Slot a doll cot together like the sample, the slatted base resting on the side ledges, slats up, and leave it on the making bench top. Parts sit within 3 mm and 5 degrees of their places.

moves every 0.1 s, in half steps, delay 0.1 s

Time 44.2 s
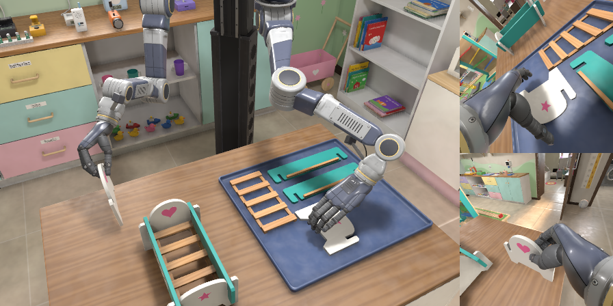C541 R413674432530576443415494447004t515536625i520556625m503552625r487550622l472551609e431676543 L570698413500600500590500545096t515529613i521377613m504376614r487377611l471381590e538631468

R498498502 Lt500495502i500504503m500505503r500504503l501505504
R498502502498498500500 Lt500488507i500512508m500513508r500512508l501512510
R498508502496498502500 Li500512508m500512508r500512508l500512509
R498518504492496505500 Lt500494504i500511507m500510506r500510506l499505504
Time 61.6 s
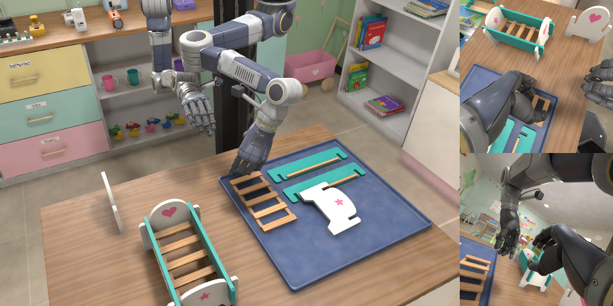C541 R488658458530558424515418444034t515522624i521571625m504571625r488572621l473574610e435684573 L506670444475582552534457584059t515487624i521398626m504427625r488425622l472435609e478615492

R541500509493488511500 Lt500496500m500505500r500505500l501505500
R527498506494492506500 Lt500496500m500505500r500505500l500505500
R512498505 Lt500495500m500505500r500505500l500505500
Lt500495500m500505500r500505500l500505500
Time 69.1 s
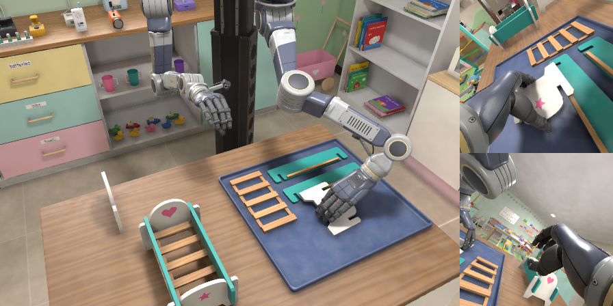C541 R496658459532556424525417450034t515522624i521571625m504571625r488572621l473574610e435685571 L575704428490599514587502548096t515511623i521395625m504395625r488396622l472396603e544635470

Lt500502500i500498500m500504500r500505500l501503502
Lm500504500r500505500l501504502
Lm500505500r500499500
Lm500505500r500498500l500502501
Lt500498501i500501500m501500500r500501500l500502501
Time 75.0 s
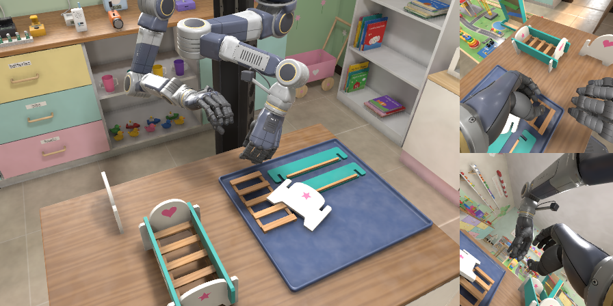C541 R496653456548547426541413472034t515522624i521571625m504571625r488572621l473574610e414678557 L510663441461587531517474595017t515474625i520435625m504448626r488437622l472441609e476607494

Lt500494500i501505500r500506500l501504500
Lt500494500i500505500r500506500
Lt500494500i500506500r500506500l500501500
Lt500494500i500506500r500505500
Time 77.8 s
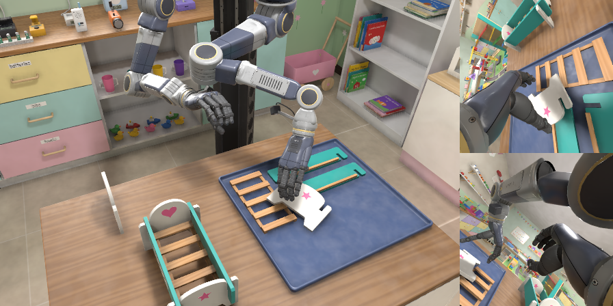C541 R496653456548547426541413472034t515522624i521571625m504571625r488572621l473574610e414678557 L546688435526596492562490578096t515515622i521392623m504391624r488392620l472393601e484623486

L524528500491512489500e515500487
L514522501493508492500e513498489
L506516502e506502496
hold
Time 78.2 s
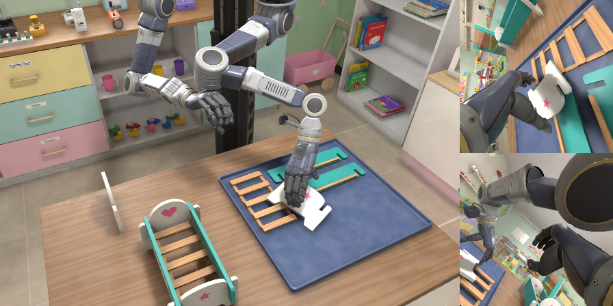C541 R496653456548547426541413472034t515522624i521571625m504571625r488572621l473574610e414678557 L552695435533593482568490572096t515515622i521392623m504391624r488392620l472393601e487624484

L500502502500500498500
hold
hold
hold
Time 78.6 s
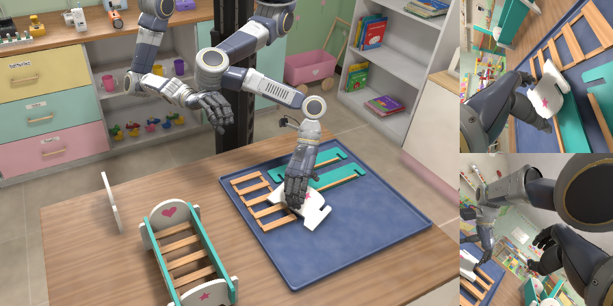C541 R496653456548547426541413472034t515522624i521571625m504571625r488572621l473574610e414678557 L552696434534592481569489572096t515515622i521392623m504391624r488392620l472393601e487625484

Le504486494
Le507468487
Le511462485
L498500504e509470489
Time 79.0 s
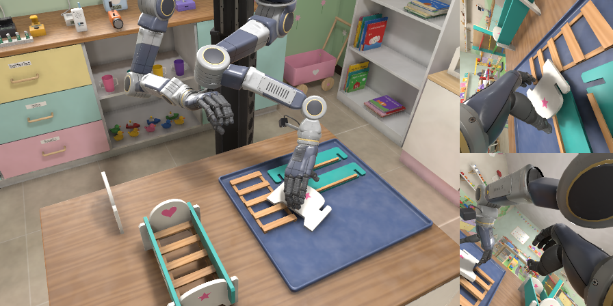C541 R496653456548547426541413472034t515522624i521571625m504571625r488572621l473574610e414678557 L552696434534592481569489572096t515515622i521392623m504391624r488392620l472393601e488621483

L496506504498500498500e502490498
L496514504496500496500e496506504
L494520502494502494500
L494522502
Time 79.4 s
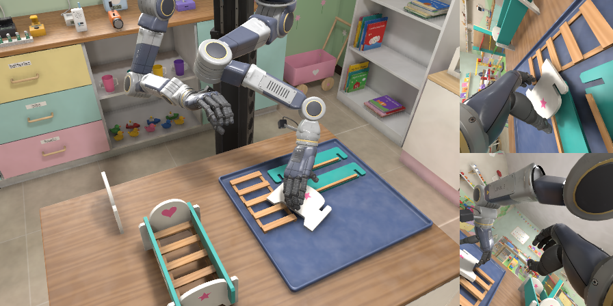C541 R496653456548547426541413472034t515522624i521571625m504571625r488572621l473574610e414678557 L552697435535592480569490572096t515515622i521392623m504391624r488392620l472393601e488618482

L496516502
L500508504
L506502504
L511500507
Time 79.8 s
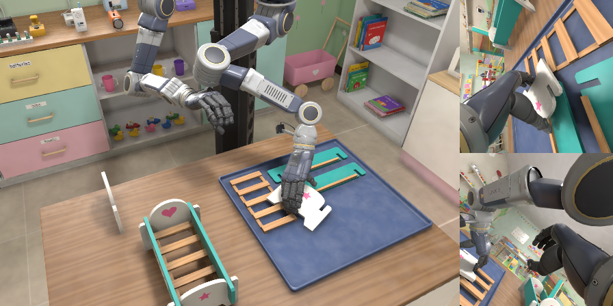C541 R496653456548547426541413472034t515522624i521571625m504571625r488572621l473574610e414678557 L551701435536591478569490572096t515515622i521392623m504391624r488392620l472393601e487621483

L517500511e511496489
L523500514e519488483
L525500514e523486480
L521502513i500500501e519492485
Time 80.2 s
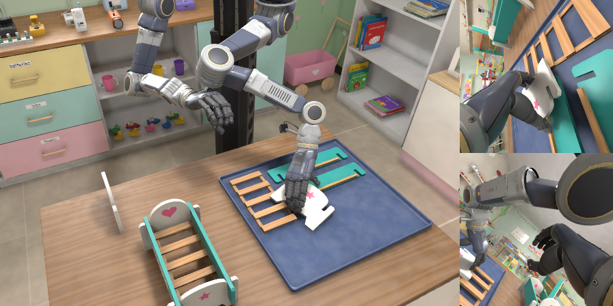C541 R496653456548547426541413472034t515522624i521571625m504571625r488572621l473574610e414678557 L555701436536591478569490572096t515515622i521392623m504391624r488392620l472393601e490621481

L517502511e515498489
L511500507m500501500e510500493
hold
hold
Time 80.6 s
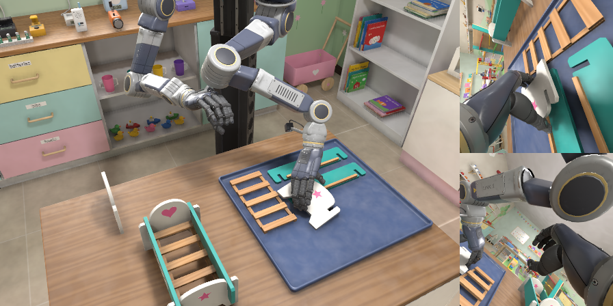C541 R496653456548547426541413472034t515522624i521571625m504571625r488572621l473574610e414678557 L558702438536591478569490572096t515514622i521391623m504391624r488392620l472393601e494620478

L502498500502500504500t500498501i500502501m500502501r500502501l500502501
L504498498509502509500t500495501i500504501m500501500r500506501l500505503
L506496494515504515500t500491503i500506502m500502500
L505496492520506521500t500499500i500502501m500501501r500499500l501501501
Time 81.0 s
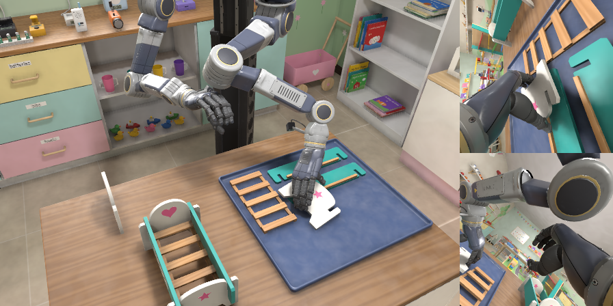C541 R496653456548547426541413472034t515522624i521571625m504571625r488572621l473574610e414678557 L559702438533592480570490571096t515513623i521393624m504393625r488394621l472396602e496619477

L505494492522506522500l500498499e554486472
L505494492522506522500t500504499i500499500r500497500
L505496492522506522500
L505500492522506522500t500501500
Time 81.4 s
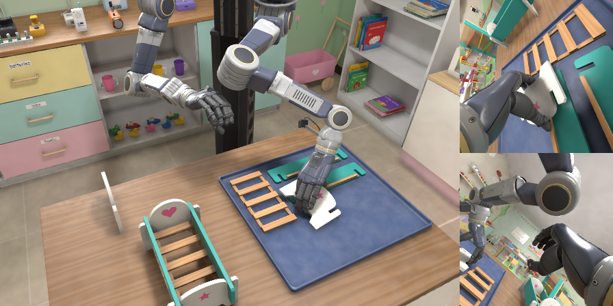C541 R496653456548547426541413472034t515522624i521571625m504571625r488572621l473574610e414678557 L559701436517598494574491566096t515512623i521394624m504393625r487393621l472396602e507617471

L507500491522506522500
L508502493522506522500
L506502496517504517500
L504500498511502511500e538500493
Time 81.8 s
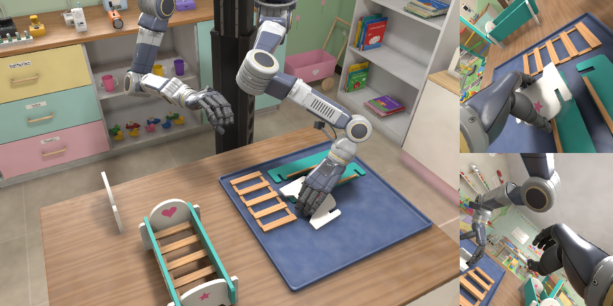C541 R496653456548547426541413472034t515522624i521571625m504571625r488572621l473574610e414678557 L560702435501599511579493561096t515512623i521394624m504393625r487393621l472396602e520619467

L500498500
L498496500500500502500
L498498502
hold
